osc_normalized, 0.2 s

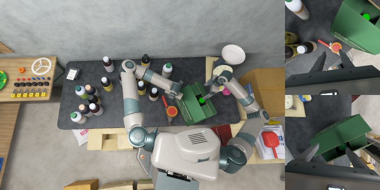R 568 -191 1101, -6 14 -99, -100 3 6, 116. L 465 51 1061, 8 -12 -99, -31 -95 9, 56. Base. Camera 34 193 2279, 31 9 -95, 23 -97 -2

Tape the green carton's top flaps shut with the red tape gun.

[0.022, 0.069, 0.028, -0.030, -0.004, -0.222, -0.81, 0.009, 0.088, -0.109, 0.015, 0.039, 0.224, 0.13, 0.000, 0.000, 0.000]
